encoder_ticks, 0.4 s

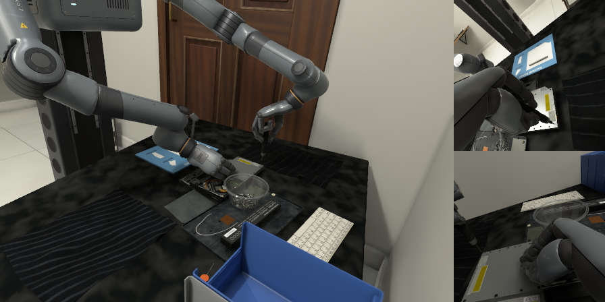R joints 36 12 -81 74 150 44 -26, 473 162 533, 25 74 -63, 95 -32 1, 0, tips 17 38 122, 24 50 125, 6 44 71, -13 40 63. L joints 46 39 -49 58 92 -103 -136, 525 280 622, 0 -7 -100, 91 42 -3, 7, tips 16 -34 123, 24 -57 124, 6 -59 124, -14 -43 56. Torso joints 527. Base. Camera 883 -468 960, -50 74 -44, 81 59 7
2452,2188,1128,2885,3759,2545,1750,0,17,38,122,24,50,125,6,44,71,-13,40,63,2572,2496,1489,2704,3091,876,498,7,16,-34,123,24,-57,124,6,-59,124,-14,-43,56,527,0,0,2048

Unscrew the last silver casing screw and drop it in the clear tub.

2451,2185,1127,2879,3757,2544,1750,0,16,39,122,24,52,125,6,44,72,-13,40,63,2571,2497,1491,2708,3092,875,502,0,21,-69,106,23,-39,116,6,-39,112,-13,-42,57,527,0,0,2048
